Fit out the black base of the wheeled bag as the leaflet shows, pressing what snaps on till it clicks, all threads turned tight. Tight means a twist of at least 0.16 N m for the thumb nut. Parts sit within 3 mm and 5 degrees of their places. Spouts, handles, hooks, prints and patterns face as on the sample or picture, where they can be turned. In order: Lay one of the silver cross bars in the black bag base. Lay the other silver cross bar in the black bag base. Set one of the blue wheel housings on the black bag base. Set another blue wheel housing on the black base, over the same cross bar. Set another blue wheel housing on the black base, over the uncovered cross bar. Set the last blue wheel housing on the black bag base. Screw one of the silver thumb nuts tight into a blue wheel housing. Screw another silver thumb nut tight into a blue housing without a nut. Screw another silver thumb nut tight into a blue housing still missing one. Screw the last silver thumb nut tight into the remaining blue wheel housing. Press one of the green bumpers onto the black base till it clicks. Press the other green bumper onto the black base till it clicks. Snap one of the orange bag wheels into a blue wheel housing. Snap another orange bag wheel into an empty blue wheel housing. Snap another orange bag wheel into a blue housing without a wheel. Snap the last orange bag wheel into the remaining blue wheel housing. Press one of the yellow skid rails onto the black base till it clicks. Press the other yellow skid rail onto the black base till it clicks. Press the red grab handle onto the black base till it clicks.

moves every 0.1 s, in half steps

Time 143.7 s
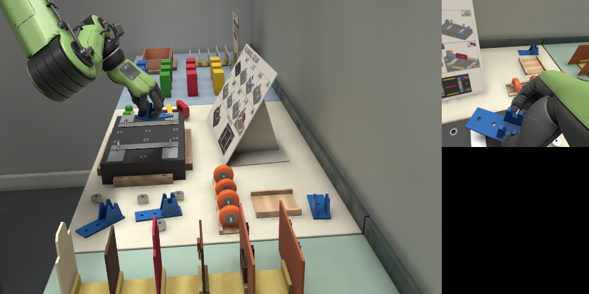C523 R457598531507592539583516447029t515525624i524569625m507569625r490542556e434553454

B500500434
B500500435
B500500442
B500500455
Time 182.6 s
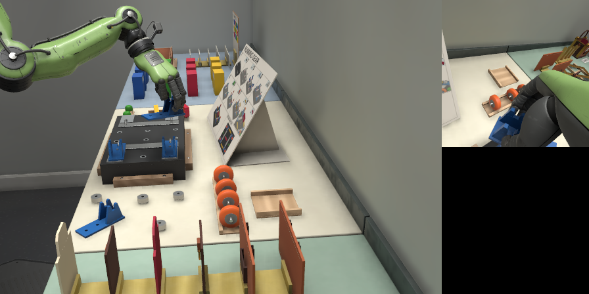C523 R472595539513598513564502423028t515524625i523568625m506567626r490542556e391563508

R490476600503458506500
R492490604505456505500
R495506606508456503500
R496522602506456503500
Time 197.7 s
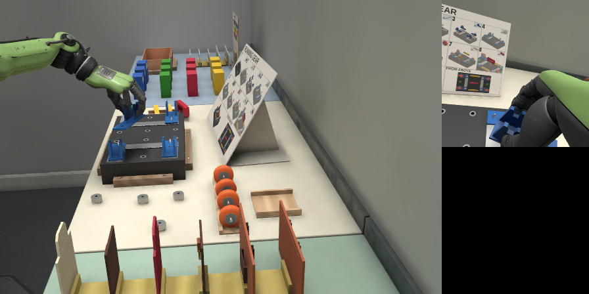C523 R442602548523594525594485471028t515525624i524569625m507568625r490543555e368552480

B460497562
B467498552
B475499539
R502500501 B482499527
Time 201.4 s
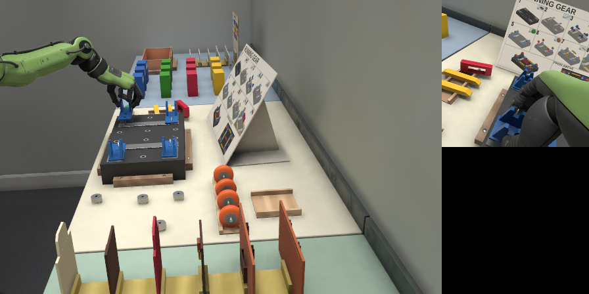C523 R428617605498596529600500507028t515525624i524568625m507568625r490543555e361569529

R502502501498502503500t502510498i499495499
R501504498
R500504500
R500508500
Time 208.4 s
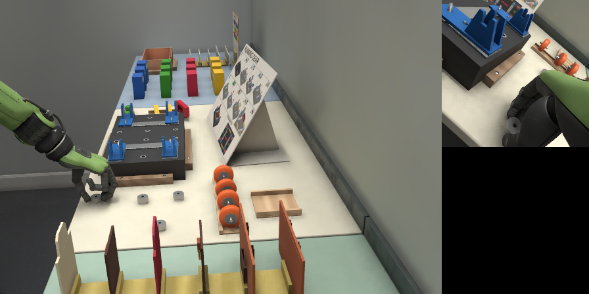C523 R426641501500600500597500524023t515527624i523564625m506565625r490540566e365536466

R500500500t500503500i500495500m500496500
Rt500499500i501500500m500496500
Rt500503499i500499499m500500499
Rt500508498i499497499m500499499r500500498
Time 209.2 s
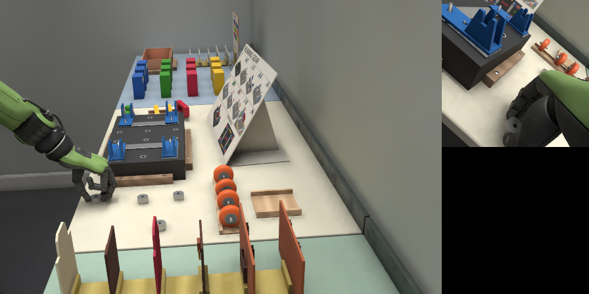C523 R426641501500600500597500524019t515528624i524562625m506564625r490540562e365536466

Rr500500497
R500498500
R500488500t501506499r500501498
R504474501499502502500
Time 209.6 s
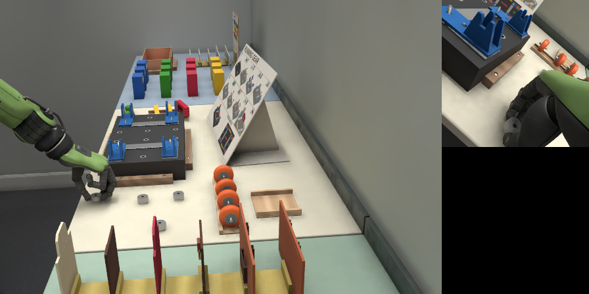C523 R427639501500600500597500524019t515528624i524562625m506564625r490541559e365535466

R516456515497510498500
R528440533497518493500r500501499
R537432546497526486500
R541430551499532480500t501507499i499496499r500501499
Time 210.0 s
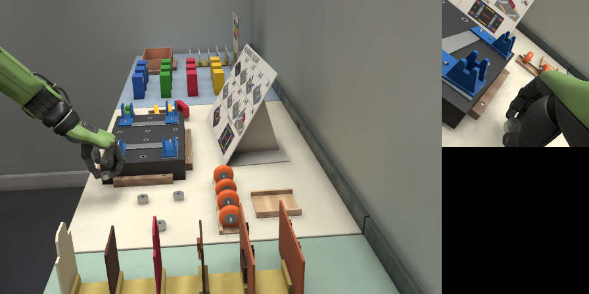C523 R433626508507600498599494509019t515528624i524562625m506564625r490542558e373526467

R538426551501534477500t501508498m500497499r500501499
R534422546502534475500t501509498i499495499m500496499r500501498
R528422540504532476500i499495498
R521428533504528476500t501509498i499493498m500495499
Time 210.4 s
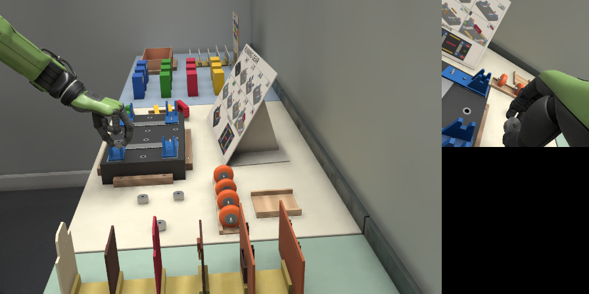C523 R441610517523597496596476485019t516529624i524561625m506563625r490543556e380522471

R512442525502520482500
R507462514502512489500
R504482505502506494500
hold
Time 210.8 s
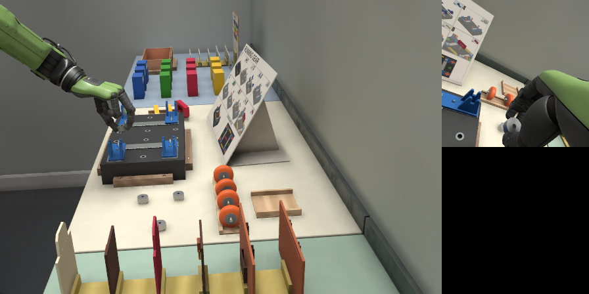C523 R442603520530595495592470476018t516528624i524561625m506563625r490543556e382520473

hold
hold
B500500505
B500500518
R501498503 B500500537
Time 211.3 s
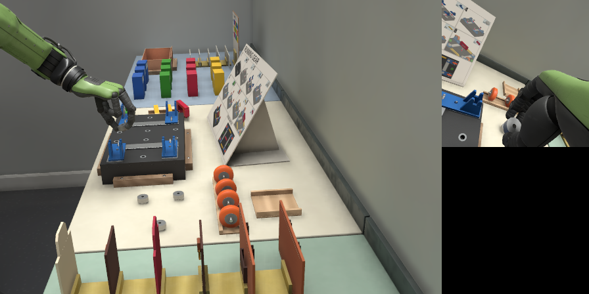C523 R443603523530595496593470478018t516528624i524561625m506563625r490543556e383520475

B500500553
R500500507 B500500561
B500500562
B500500554
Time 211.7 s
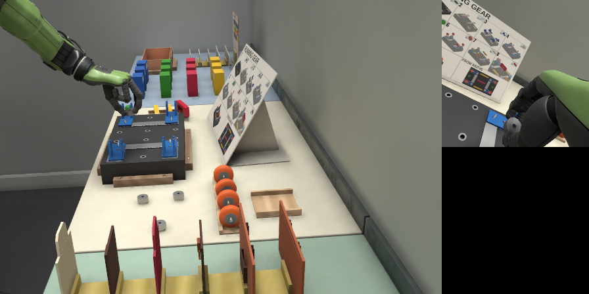C523 R442603553530595501595470494018t516528624i524561625m506563625r490543556e391521495

B500500540
B500500521
R499500496
R500500494
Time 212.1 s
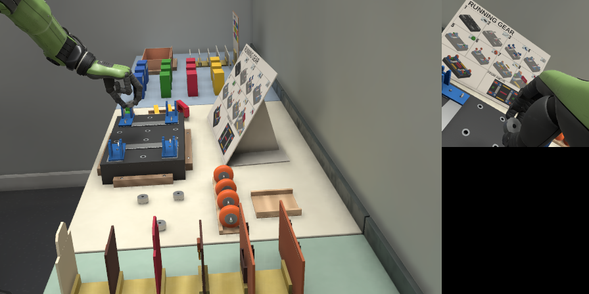C523 R439603565530595503595470502018t516528624i524561625m506563625r490543556e393521504

hold
hold
hold
R501498502
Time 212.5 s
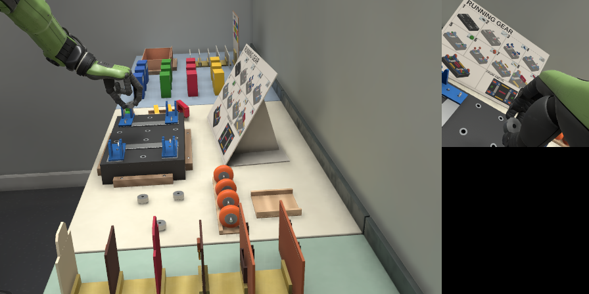C523 R440603564530595503595470501018t516528624i524561625m506563625r490543556e393520504

R508498501502508499500
R518498503502516496500
R524506509503530497500
R523514517504542502500
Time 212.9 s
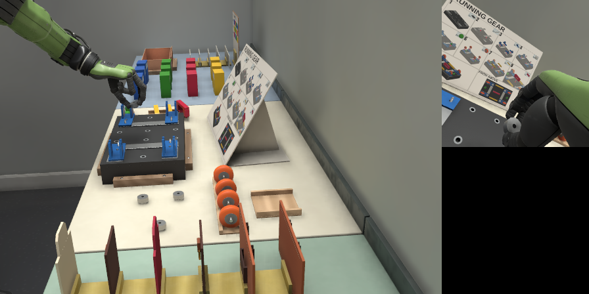C523 R443604565532595501594468489018t516528624i524561625m506563625r490543556e390530504

R502528538505544512500
R478536560504540520500
R460536575504530526500
R453530579503520527500
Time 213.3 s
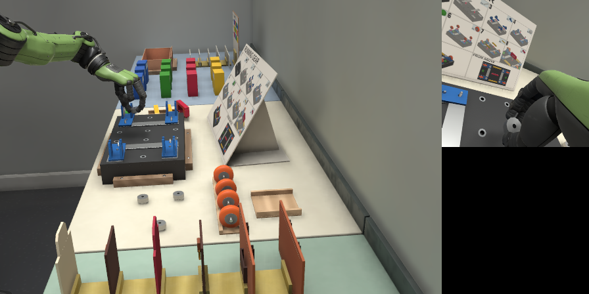C523 R439611576519598496590481462018t516528624i524561625m506563625r490543556e380552520

R450526576504512526500
R455526569504506523500
R472528544503502516500
R490528516504500507500
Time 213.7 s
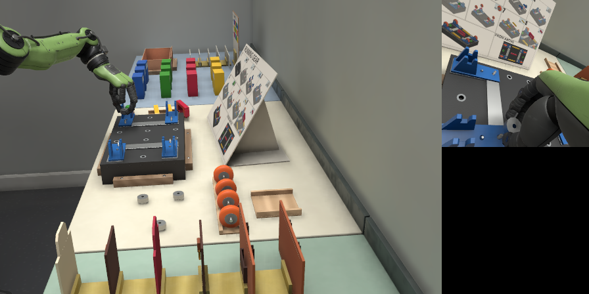C523 R430617590502600497590497456018t516528624i524561625m506563625r490543556e374560535

R498518501
hold
hold
R498500501
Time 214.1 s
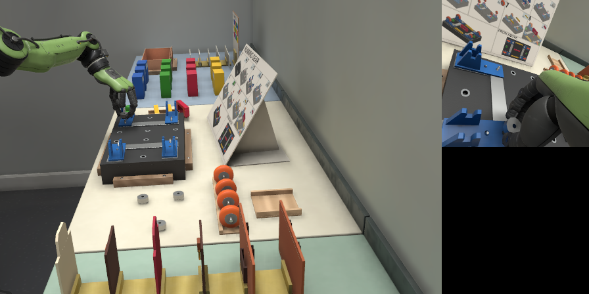C523 R430620590501600498590498456018t516528624i524561625m506563625r490543556e373561536

hold
R500500500
hold
R502502499498500501500
R502506499
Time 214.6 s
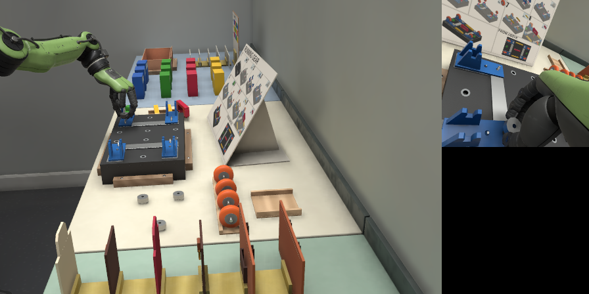C523 R430620590501600498590498456018t516528624i524561625m506563625r490543556e373561536

R500506500498500501500
R500508500
R500510500
R499512498501500502500
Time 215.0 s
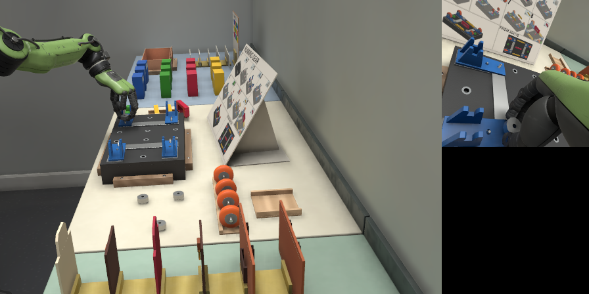C523 R430622590500600498590499456018t516528624i524561625m506563625r490543556e373561537

R499514498t501510498i499495499m499495498
R500510500
hold
hold
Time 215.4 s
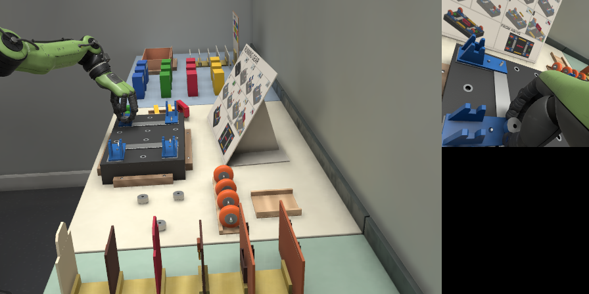C523 R430623590499600498590500456018t515528624i524561626m506562625r490543556e372562537

R500506497501514502500
R500506497503532500500
R503506497504550502500
R503506497501562502500
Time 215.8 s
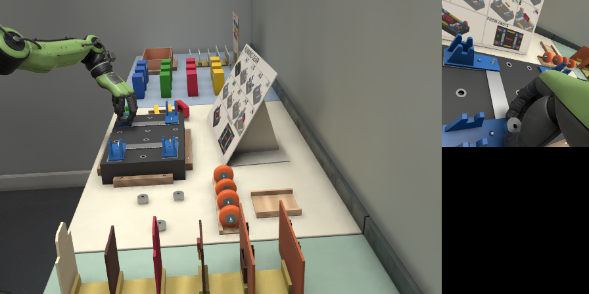C523 R430623590499600501579501439018t515528625i524560626m505562625r490543556e372561542

R502506499501570502500
R502506499500572500500
R502504499497572500500
R499504499496568498500
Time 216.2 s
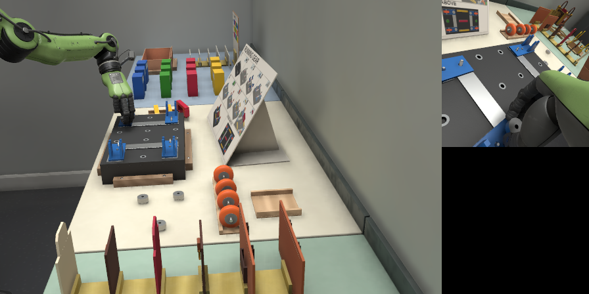C523 R430624590499600501539501408017t515528625i524559625m505562625r490543556e374557559

R499502499496554498500
R499502499497538500500
R499502499499520501500
hold
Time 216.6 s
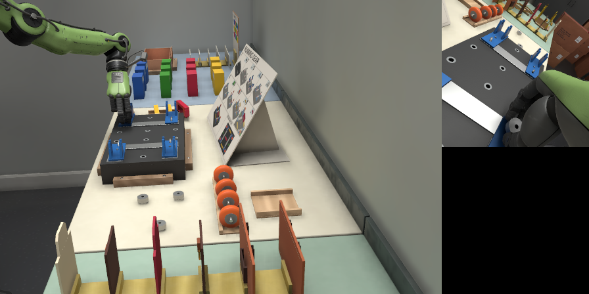C523 R430624590500600499511499401017t515528625i524559625m505563625r490543556e376550569

hold
Rt501508498i499498499m500497499
Rt500503500i500499500m500499500
Rt500499500i500501500m500501500
Rt500498500i500502500m500502500
Rt500497500i500503500m500503500
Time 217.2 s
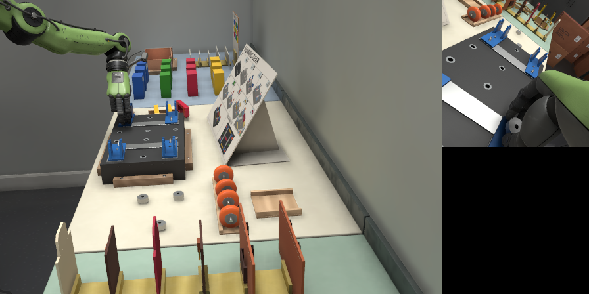C523 R430624590500600499510499401020t515527625i524560625m505564625r490543556e376550570

Rt500496500i500504500m500504500
Rt500493500i500511500m500507500r500498504
R498500501t500496500r500499505
Rm501503500r500499505
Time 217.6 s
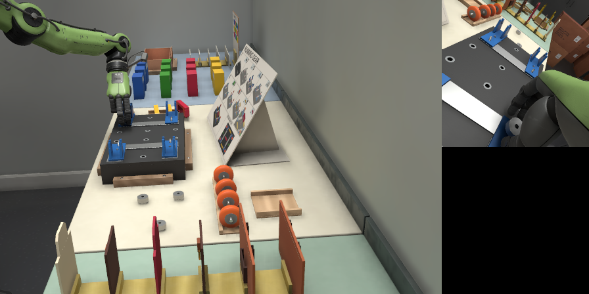C523 R430624590499600499510499401032t515522625i524569625m505570625r490542558e376550570

Rm501501500r500499505
Rt500498500r500499505
hold
R500500500
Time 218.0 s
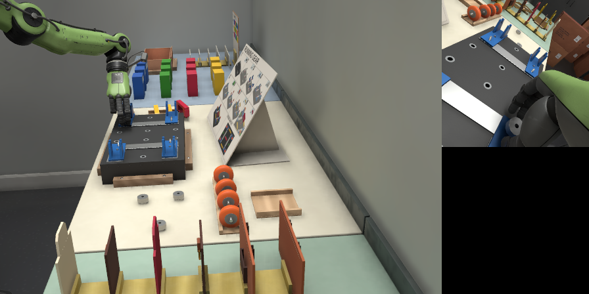C523 R430624590499600499510499401034t515523624i524572625m506572625r490541565e376550570

R499496493497500500500t500497500
R500494484496500498500
R510494481496498498500t500499500
R520498480500496500500t500501500
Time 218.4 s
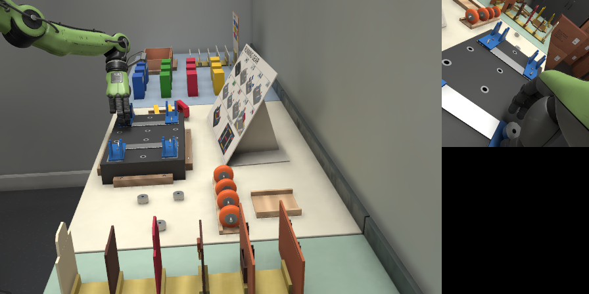C523 R430623588500600497511497401038t515519624i524572625m506572625r490541566e376551567

R521498479498494501500
R517498477497492500500t500505500
R507500475494492500500t500507499
R497500473494494500500t499508499
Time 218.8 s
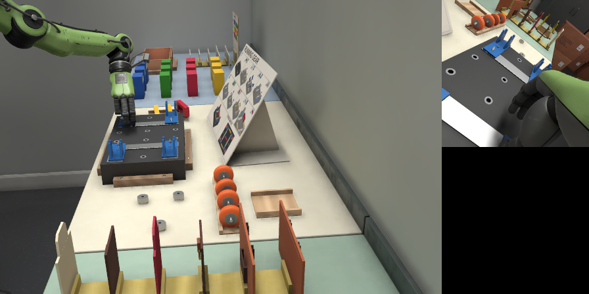C523 R434623583500600496516496401040t517517625i524572625m506572625r490541566e377551564

R487500477493494498500t498508499
R478498484495492497500t496505499
R473498494496492498500t494503499
R473500503499492499500
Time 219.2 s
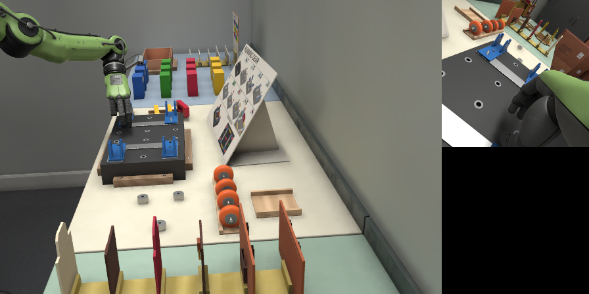C523 R431623579502600492521491402029t517528623i524572625m506572625r490541566e376556558

R477502513500492500500t495496501
R482502519504492502500t496494501
R491504524505494503500t498492501
R500504527507494502500t500490502
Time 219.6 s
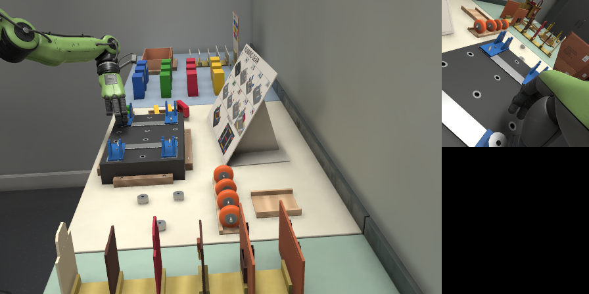C523 R428623582502600494525493404028t510529623i524572625m506572625r490541566e374558556

R513502526507492502500t502489502
R521502521505492503500t505490502
R529500512504494502500t507494501
R530500500503494500500t508499501
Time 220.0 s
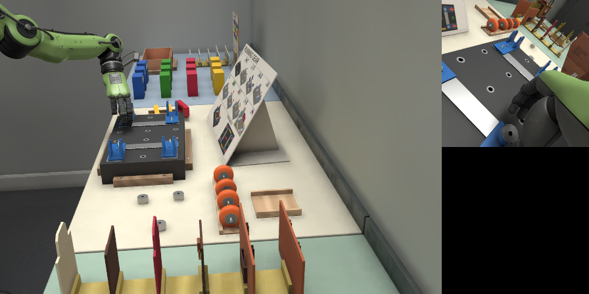C523 R431623587500600498531498405043t511514625i524572625m506572625r490541566e375556559

R526500490502494499500t507503500
R521500484500494500500t505506500
R511498479497494500500t503507499
R503498476496494498500t500508499
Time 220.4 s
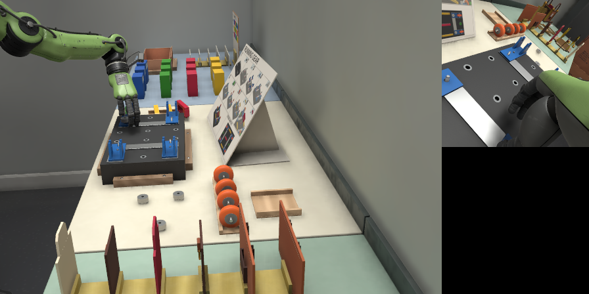C523 R435623585500600498535498406042t519515625i524572625m506572625r490541566e376555558

R493498477495492497500t498508499
R484498482495492497500t496505499
R477500489496492498500t494503499
R472500498497492500500t493500500
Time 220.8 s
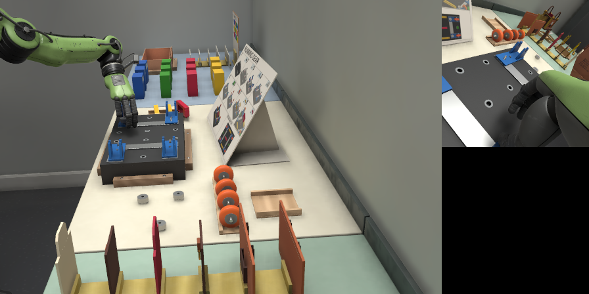C523 R434623580503600495539494408032t520525624i524572625m506572625r490541566e375558551

R473502508500492500500t493497501
R478502517503494500500t495494501
R486504523504494502500t497492501
R495502528505492503500t499491501
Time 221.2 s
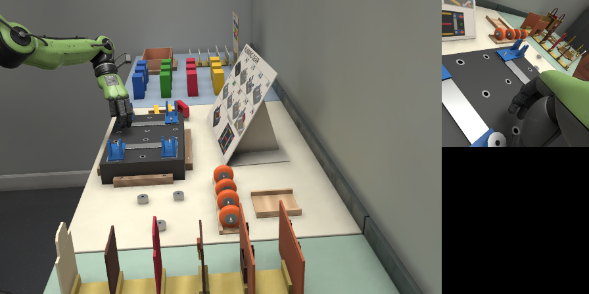C523 R429623581503600495543495410029t512528623i524572625m506572625r490541566e373560549

R507502529505492503500t502490502
R517502525505494503500t504492501
R526500517504494502500t506496501
R529500509504494502500t508500501
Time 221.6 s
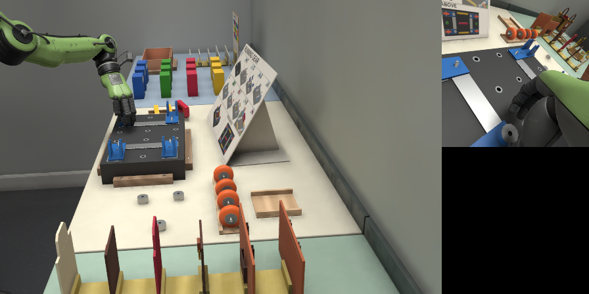C523 R431624587500600499549499413042t510515624i524572625m506572625r490541566e374558553

R529500496500494500500t508503500
R526498488499494498500t506507500
R517498480497492497500t503508499
R507498478496492498500t500508499
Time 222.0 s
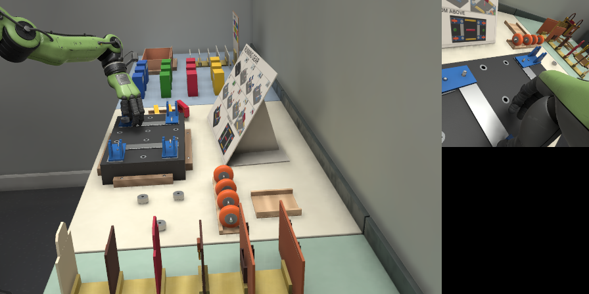C523 R437624585500600499554499416040t520517625i524572625m506572625r490541566e376557552

R496498477496494498500t498506499
R489498478495494497500t496506499
R481500485497492497500t494503500
R475500493499492498500t493500500
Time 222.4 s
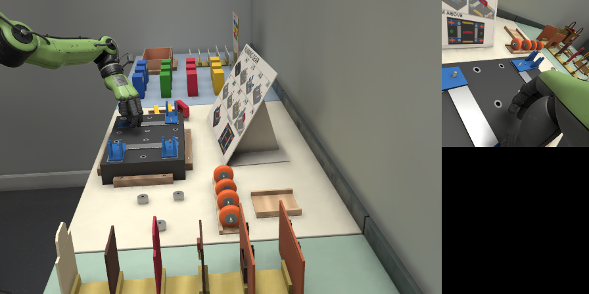C523 R435623581502600496558495418030t520527623i524572625m506572625r490541566e375559546

R473502503500494500500t493497501
R474502513501494501500t494494501
R482502522503492503500t496492501
R491502526505492503500t499491501
